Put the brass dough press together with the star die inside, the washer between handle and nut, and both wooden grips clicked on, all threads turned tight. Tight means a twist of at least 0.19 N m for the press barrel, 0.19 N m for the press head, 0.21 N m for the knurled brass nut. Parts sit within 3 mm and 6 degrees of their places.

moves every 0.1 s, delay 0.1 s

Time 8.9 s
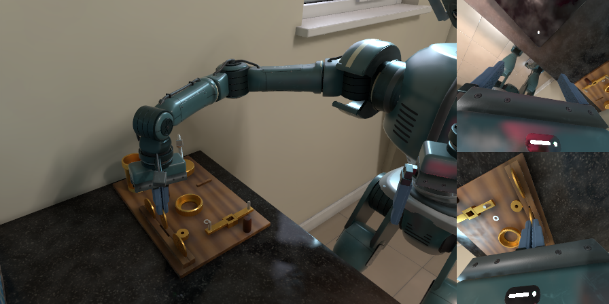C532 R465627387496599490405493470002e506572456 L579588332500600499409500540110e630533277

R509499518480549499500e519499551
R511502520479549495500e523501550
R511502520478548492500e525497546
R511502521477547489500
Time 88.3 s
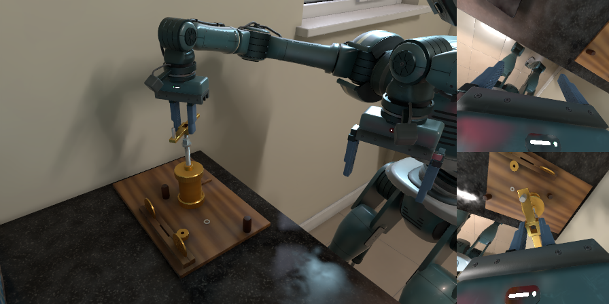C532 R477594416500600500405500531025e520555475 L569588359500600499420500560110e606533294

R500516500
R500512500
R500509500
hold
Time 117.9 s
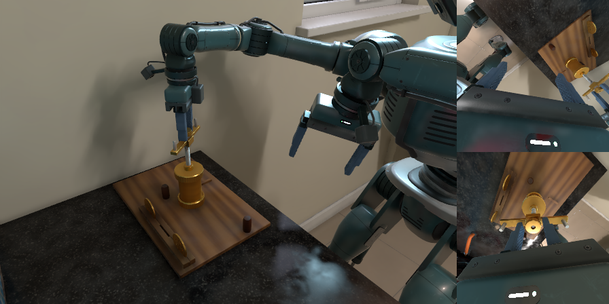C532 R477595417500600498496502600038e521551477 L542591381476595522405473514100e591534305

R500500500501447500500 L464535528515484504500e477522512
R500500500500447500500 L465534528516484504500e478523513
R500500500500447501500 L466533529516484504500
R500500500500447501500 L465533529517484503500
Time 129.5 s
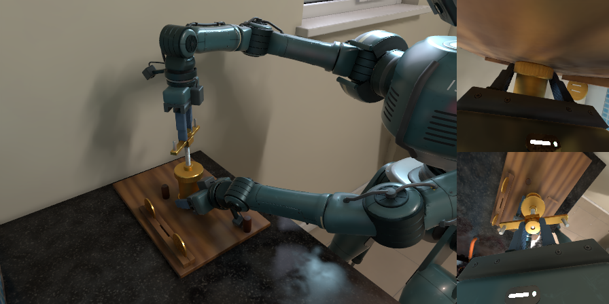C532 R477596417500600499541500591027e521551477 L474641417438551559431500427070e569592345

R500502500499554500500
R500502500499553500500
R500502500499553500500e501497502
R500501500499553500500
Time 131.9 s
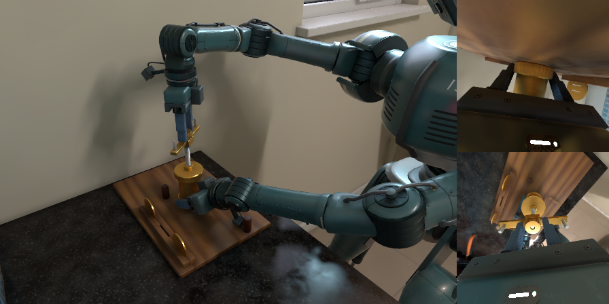C532 R477596417501600498508502600038e520552477 L474641417438551559431500428070e569592345

R500499499500448501500
R500500500500447500500
R500500500501447500500e500500499
R500500500501448501500
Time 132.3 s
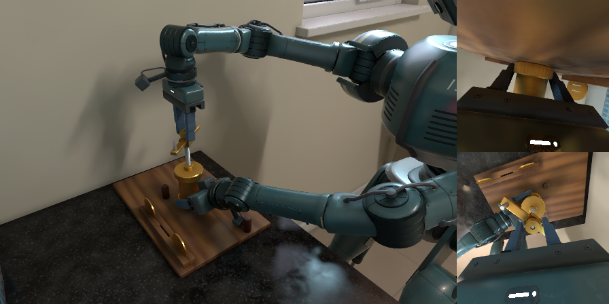C532 R477596417501600498434502575038e520553477 L474641417438551559431500428070e569592345

R500500499500448501500
R500500500500448500500
R500500500501448501500e500500500
R500500500501448501500
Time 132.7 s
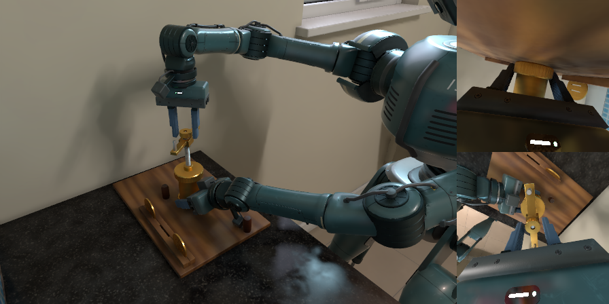C532 R477596417501600498400501497038e520554477 L474641417438551559431500428070e569592345

R500500500500447500500
R500501500500447500500e500500500
R500500500500448501500
R500499500500448501500
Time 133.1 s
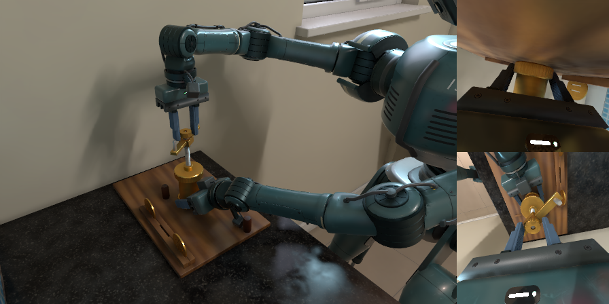C532 R477596417501600498433499426038e520554477 L474641417438551559431500428070e569592345

R500500500501448501500
R500500500501448501500e500501500
R500501499500447500500
R500500500500448500500
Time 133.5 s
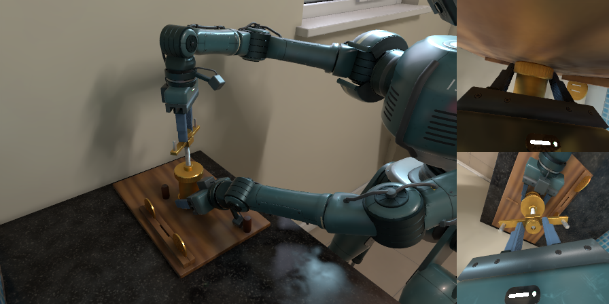C532 R477596417500600499495499400038e520555477 L474641417438551559431500428070e569592345

R500500500500453501500e499499499
R500500500500461501462
R500500500500476500500
R500500500500490500500
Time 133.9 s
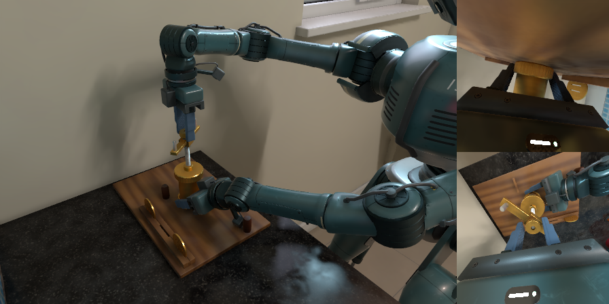C532 R477596417501600498564498423028e520555477 L474641417438551559431500428070e569592345

R500500500500498500500
R499500500500504500500
R500500500500519500500
R500500500500535500500
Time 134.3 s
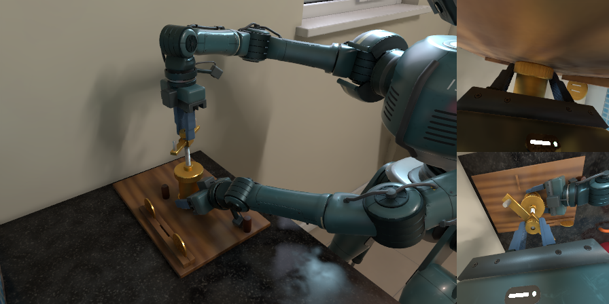C532 R477596416501600498566498425027e520555477 L474641417438551559431501428070e569592345

R500500500500546500500e501497501
R500500500500552499500
R499500500499554499500
R500500500499555499500e500498500
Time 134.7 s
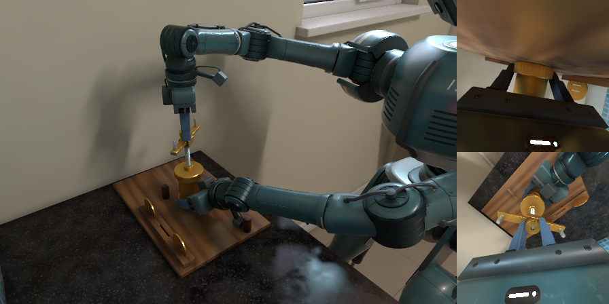C532 R477596416500600499497499400027e520555477 L474641417438551559431501428070e569592345

R500500500499555499500
R500501500499555500500
R500501500499555500500e500499501
R499500500499555500500
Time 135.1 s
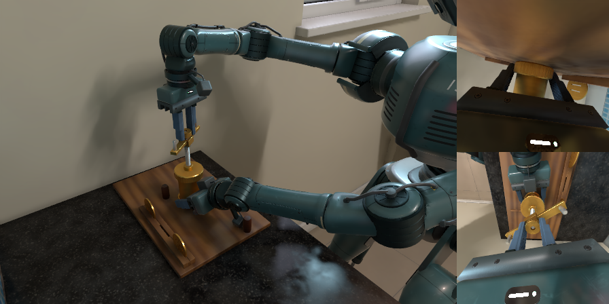C532 R477596416501600499432500427026e520554477 L474641417438551559431500428070e569592345

R499501500499554500500e500497500
R500501500499554500500
R500501500499555500500
R500501501499555500500e500498501
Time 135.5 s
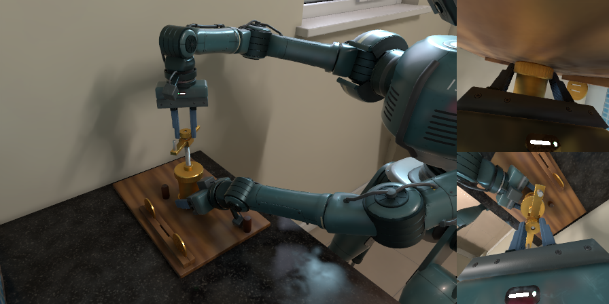C532 R477596416501600499401501511026e520553477 L474641417438551559431500428070e569592345

R500501501499555500500
R500501501499555499500
R500501500499555499500e501497501
R500501500499555499500
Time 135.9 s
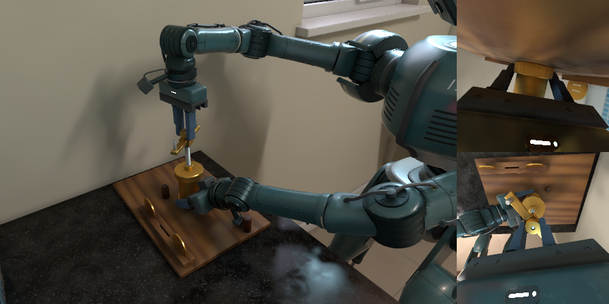C532 R477596417500600499433501574026e520553477 L474641417438551559431500428070e569592345

R501501500499555499500
R501500500499555499500
R500500500499555499500e501497501
R500500500499555499500
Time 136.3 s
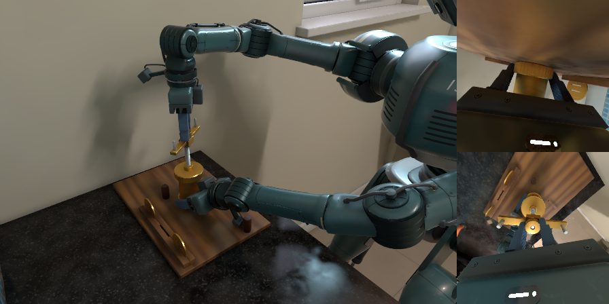C532 R477596416501600499519501598026e521552477 L474641417438551559431500428070e569592345

R500500500500556500500
R500500500500555500500e501497501
R500500500499550500500
R500500500499543500500
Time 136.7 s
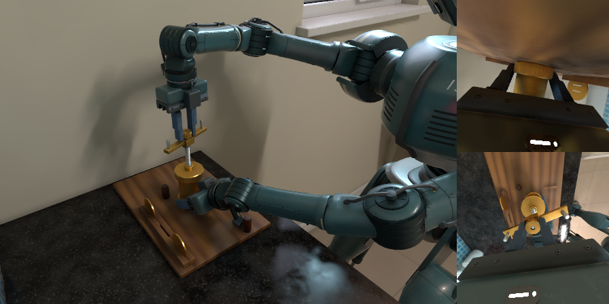C532 R477596416501600499584500555028e521551477 L475641417439551560430500428070e569593345

R500500500499526500500
R499500500500510500500
hold
hold
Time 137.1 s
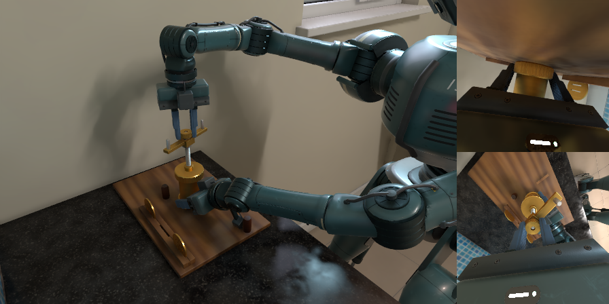C532 R477596416501600499596499527026e521551477 L475641417439551560430500428070e569593345

R500500500500502500512 L498500500500498500530
R500500500500503500500
R500500500
R500500500500500501500 L500500499
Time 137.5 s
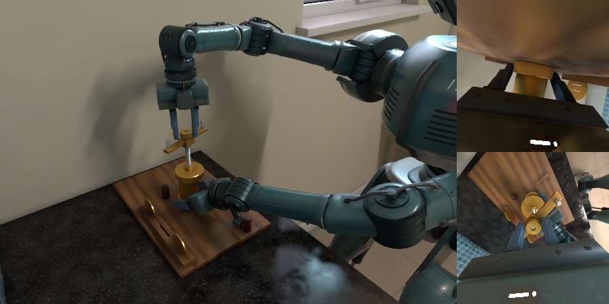C532 R477596417501600499597499525038e521551477 L474641417438551559431500427085e569592345

L505496495
R500500500500499500500 L512490489
L520482480500501500500
L528475474500501499500e507475452
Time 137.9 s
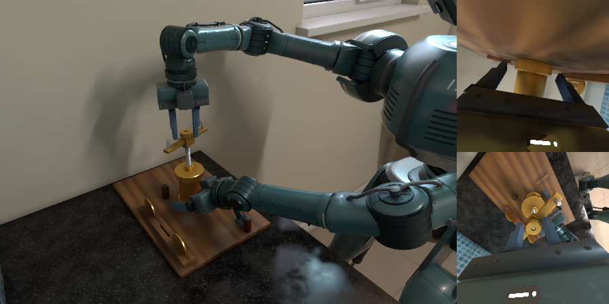C532 R477596417501600499597500526038e521551477 L478638413437551559431500427100e569584335

L529468473e514484451
L527463475e517484455
L525462477e517480461
L522464479
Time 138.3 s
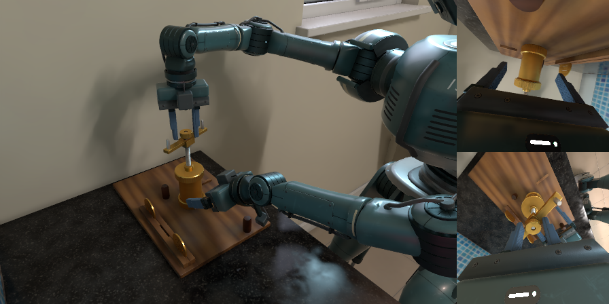C532 R477596416501600499597500526038e521551477 L488626403438552559431500427100e574578320

L516473485
L511483490
L510492490
R500499500 L513497486
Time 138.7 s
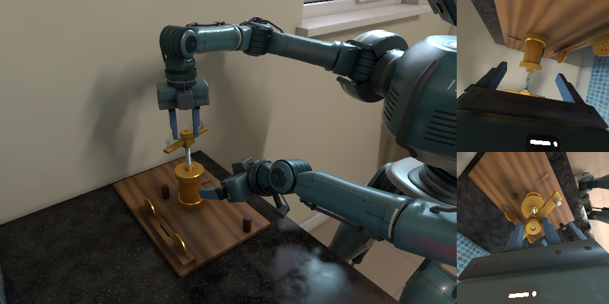C532 R477596417501600499597500526038e521551477 L496613396438552559431500427100e580572308

R500495500 L521500477499500499500
R500490500 L530500468497501498500e526488471
R501482500e502489498 L537500465492502496500e528476472
R503477499 L540500466487503493500
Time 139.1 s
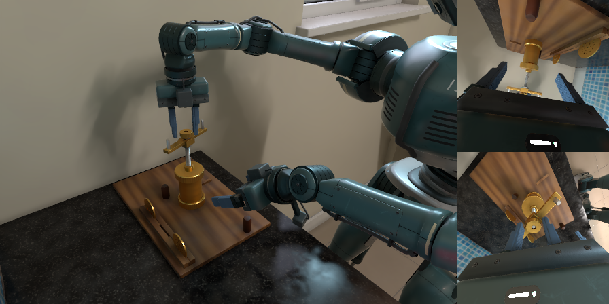C532 R477593417501600499597500526038e521549477 L507613384439555557431499428100e591567297

R510484493500498500500 L541500466484504490500
R519499485500495500497 L542500466483505489500
R528514478500492500500 L542500465483505489500
R534525474500491500500 L543500465483505488500
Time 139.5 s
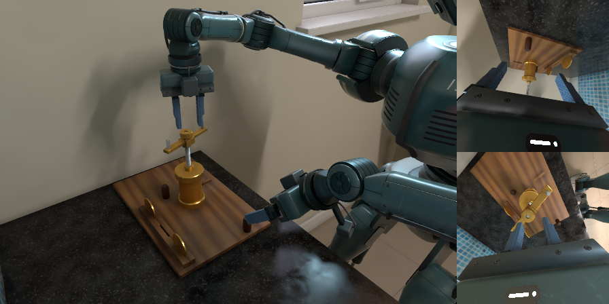C532 R481588413500600499596500529035e521547476 L523613372450572547427493432100e599557291

R536530472500490500500 L543499465483506488500e524480491
R536530472500490500500 L543498465483507488500e523482493
R536531472500490500500 L543498465484506487500e523484494
R536530472500491500500e496508483 L544498464484506486500
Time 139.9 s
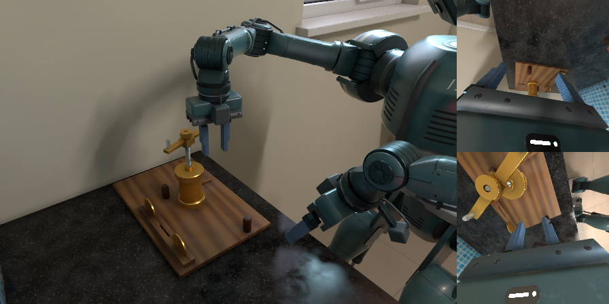C532 R499602400500600499589500545035e519552472 L545612355469591529419491442100e614548285

R536530472500491500500e496508479 L543498464484507486500
R536530473500490500500e497508479 L542497465485507487500
R534530474500490500500e497512476 L538497470487506488500
R530529477500491500500e498513476 L531497475489505489500
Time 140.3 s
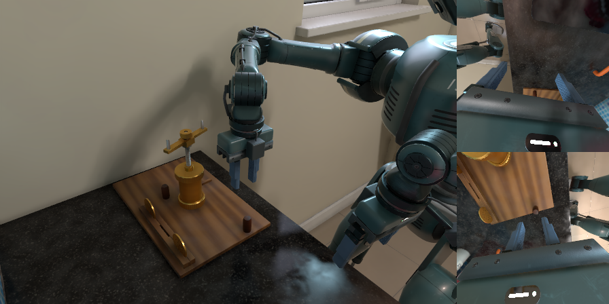C532 R515615388500600500582500557035e518556462 L563611340489599510413495451100e623544283

R518527486500491500500 L521498482492504492500
R503525498500491500500 L513499489495502495500
R488521509500492500500 L506499495
R480517515500494500500
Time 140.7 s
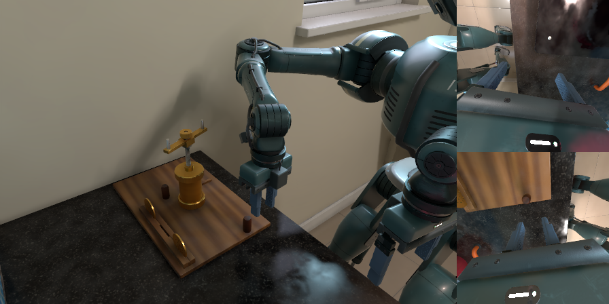C532 R521627384500600500573500568035e518562459 L572610333499600500410500456100e626544283

R482512514500496500500
R488507509500497500500
R494503504
hold
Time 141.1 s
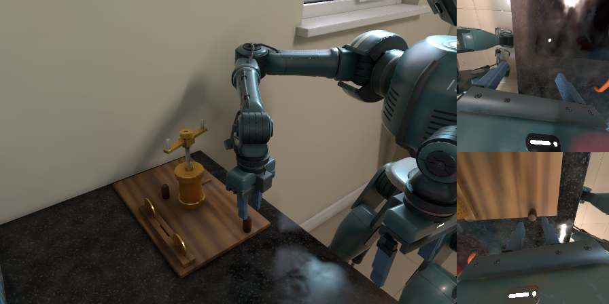C532 R514631389500600500569500572035e518564463 L572610333500600500410500456100e626544283

hold
hold
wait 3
R500508500
R500517500501500500500
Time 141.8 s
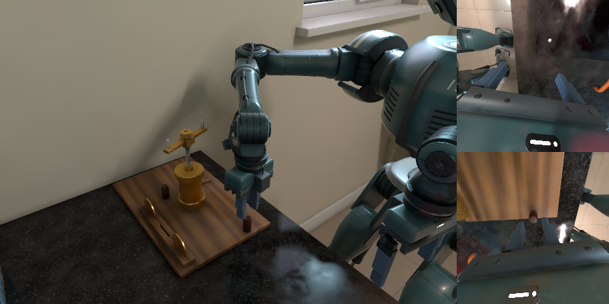C532 R514633389500600500569500572035e518564463 L572610333500600500410500456100e626544283

R500522501
R500521500
R501517500
R500511500500500500465e500502498
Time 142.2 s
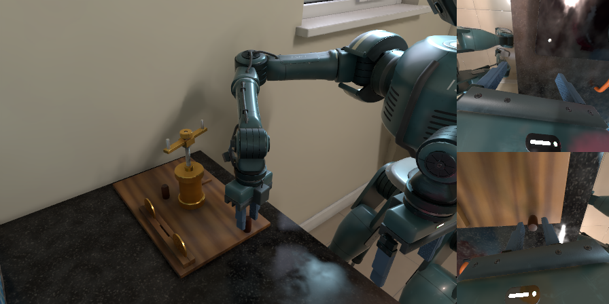C532 R514641389500600501569499572035e518569462 L572610333500600500410500456100e626544283

R500506500
hold
hold
hold
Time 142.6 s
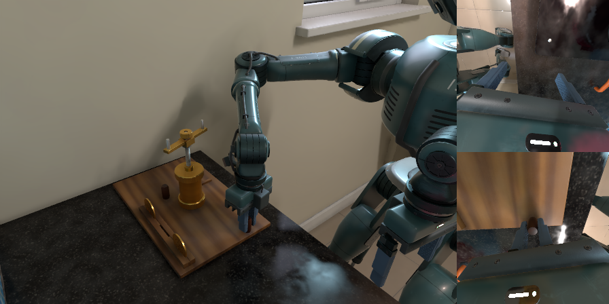C532 R514643389500600501569499572020e518569461 L572610333500600500410500456100e626543283

hold
R500498500
R500495500
R500489500
R498483501
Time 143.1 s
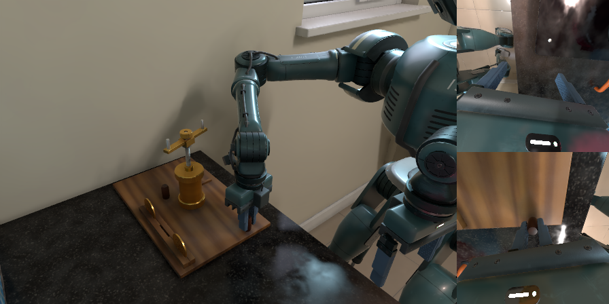C532 R514641389500600501569499572019e518568462 L572610333500600500410500456100e626543283

R489471504500501500500
R478460507500503500500
R471457510500504500500
R468458512500503500500e502480509
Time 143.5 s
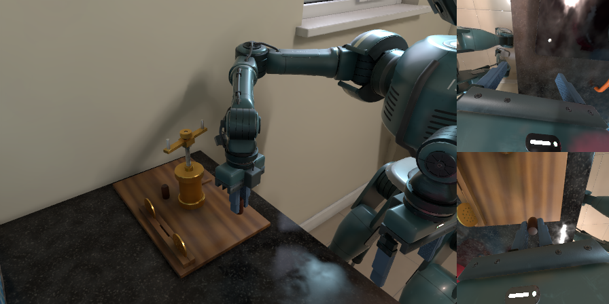C532 R506625392500600500572500570019e518561465 L572610333500600500410500456100e626543283

R467458512500503500500e502480505
R466458512500504500500e502482501
R466459512500504500500e502483498
R466459512500503500500
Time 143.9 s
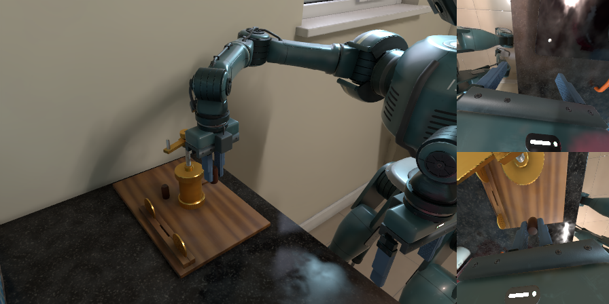C532 R492609397500600500575500566019e518555467 L572610333500600500410500456100e626543283

R467458512500503500500
R467458511500504500500
R466459511501504500500
R468463511501503501500
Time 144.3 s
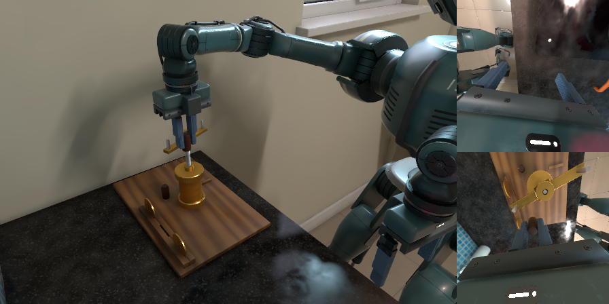C532 R477591401501600500578500562019e519548463 L572610333500600500410500456100e626543283

R477482508500503501500
R488502504
R494507502
R498503500
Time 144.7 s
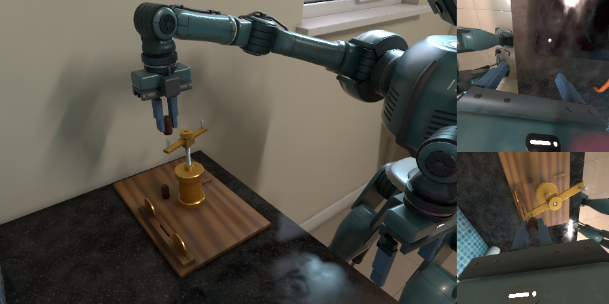C532 R468585404500600500580500560019e520545457 L572610333500600500410500456100e626543283

R500501500500501500500
hold
R500500500
hold
hold
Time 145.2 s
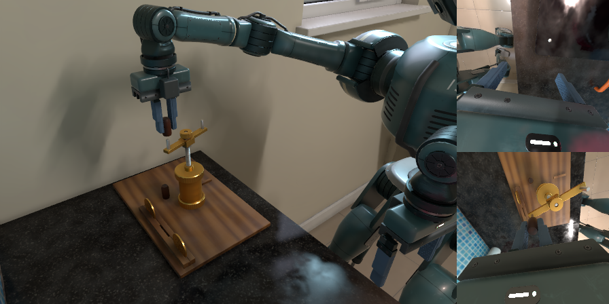C532 R468585404500600500581500559019e520545456 L572610333500600500410500456100e626543283

hold
R500501499
R500503499
R501505499501500501500
R501507499
R500509499501500500500
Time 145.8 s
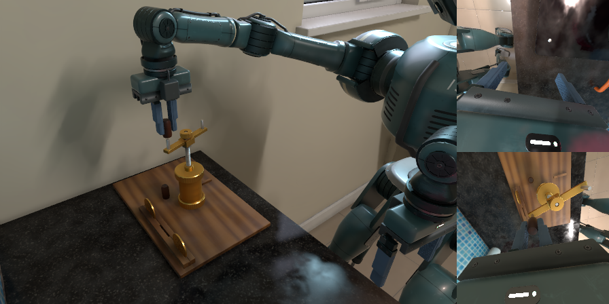C532 R469587404499600501581500559019e520546457 L572610333500600500410500456100e626543283

R499511499
R500513499e499504502
R500514500e500504505
R500514500e499504503
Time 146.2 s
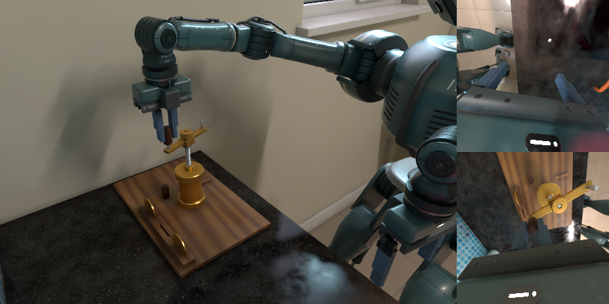C532 R469592404500600502581499559019e520548457 L572610333500600500410500456100e626544283

R500514500
R500513501
R500515500
R500516500
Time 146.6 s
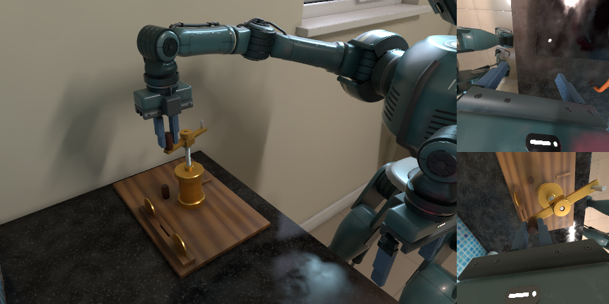C532 R469594404499600501581500559019e519549458 L572610333499600500410500456100e626543283

hold
hold
R500510501
R500505501
R500501501
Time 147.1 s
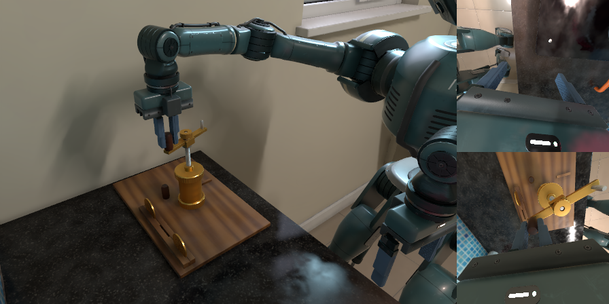C532 R469594403499600501581500559019e519549458 L572610333500600500410500456100e626544283

R500498501
hold
R500497500
hold
hold
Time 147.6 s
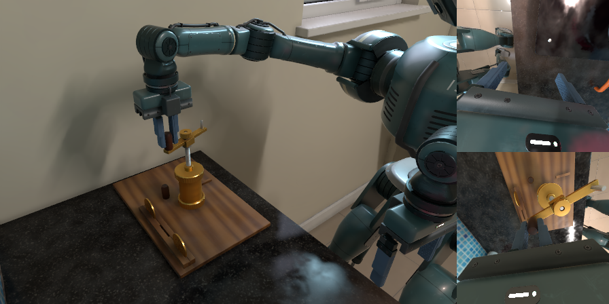C532 R468594404500600501581500559019e519549458 L572610333500600500410500456100e626544283

R501499500
R501500500500500500516
hold
R500500500500501500500
R500501500501500500500
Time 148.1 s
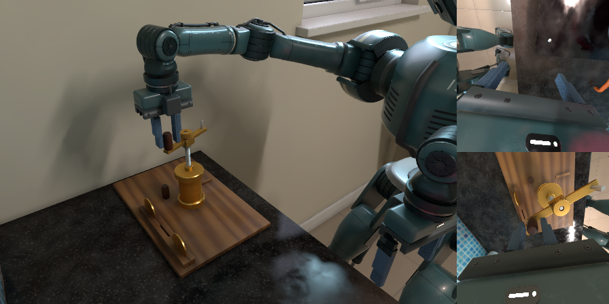C532 R469594404500600501581500559035e519549458 L572610333500600500410500456100e626543283

R500500500 L500500500
R500496500500499500500
R500490500
R501481500500497500500
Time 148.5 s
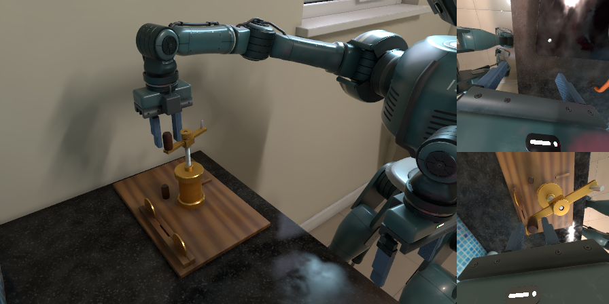C532 R469592404499600501580500559035e520548457 L572610333500600500410500456100e626544283

R501473500500492499500
R500467500499479498500
R499467501498465498500
R496480507498456498500e504491495
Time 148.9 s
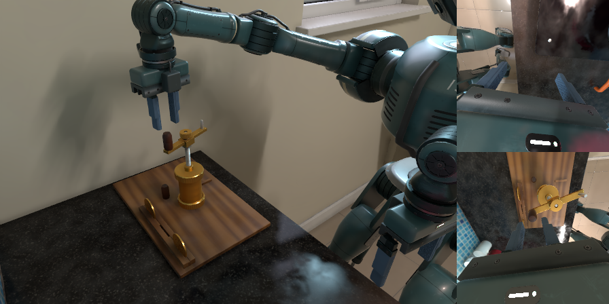C532 R468578404501600499559500581035e521543453 L572610333500600500410500456100e626544283

R492497514498452498500e501499502
R487515520497450498500e497508509
R484527523496450499500
R483531525496450500500
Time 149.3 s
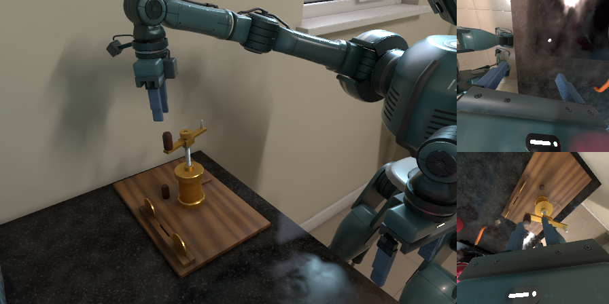C532 R464581410504600497498503600035e521543455 L572610333500600500410500456100e626543283

R483531525495450500500
R485531522495450500500
R487532519495450501500
R490534514494450502500
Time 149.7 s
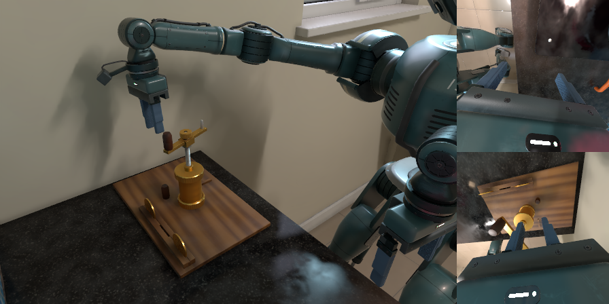C532 R457597421508599493424511564035e518553459 L572610333500600500410500456100e626543283

R494536510493451502500
R499537504493451502500e498516505
R502538499493452503500
R505539495493452504500
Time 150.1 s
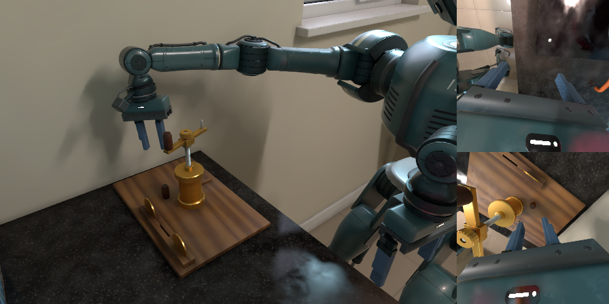C532 R456613424512599489401511496035e518561462 L572610333500600500410500456100e626544283

R506540494493453504500
R505535494493459503500
R504529495494466502500
R503520496495476502500
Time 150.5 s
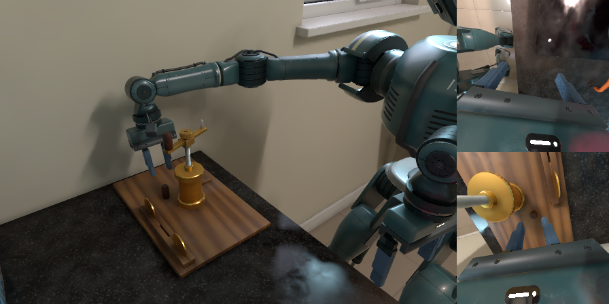C532 R458628421515598487422503438035e518570462 L572610333500600500410500456100e626543283

R502512498497486502500
R501505500499493501500
hold
hold
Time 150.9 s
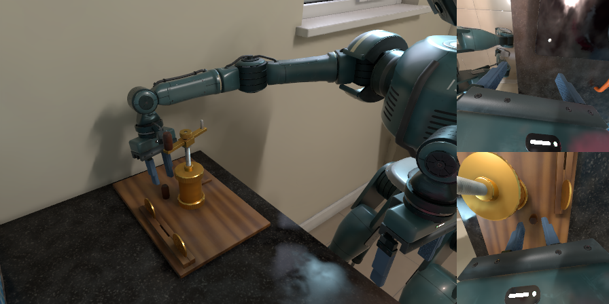C532 R459632421515598486431500427035e518572462 L572610333500600500410500456100e626543283

hold
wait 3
R499508501
R499516501499500500500
R501522499
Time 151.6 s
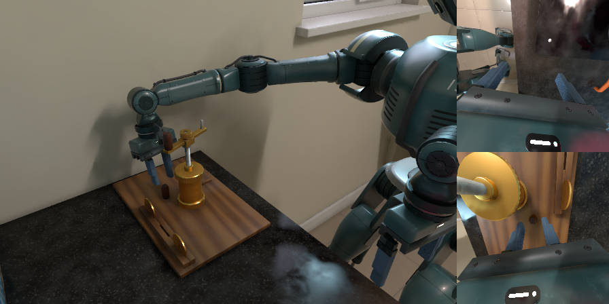C532 R459634421515598486431500428035e518574461 L572610333500600500410500456100e626544283

R502523498
R502518498e501505498
R502511498500500500464
R501504498500501500500
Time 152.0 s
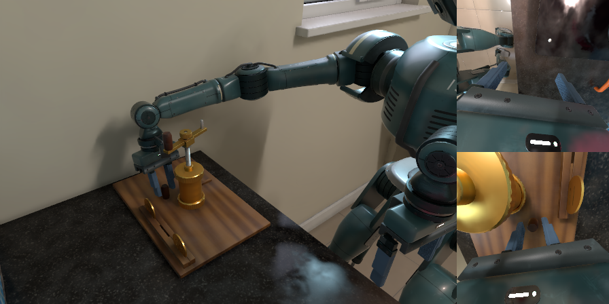C532 R460642421515598485431500428035e518576461 L572610333500600500410500456100e626543283

R500502499
hold
hold
R500500500500499500500
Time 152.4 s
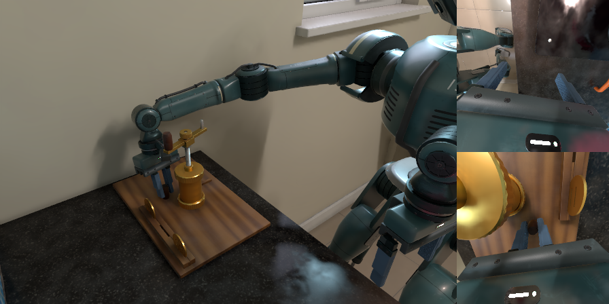C532 R460643420515598485430500428019e518577460 L572610333500600500410500456100e626543283

hold
hold
R500498500
R500495500
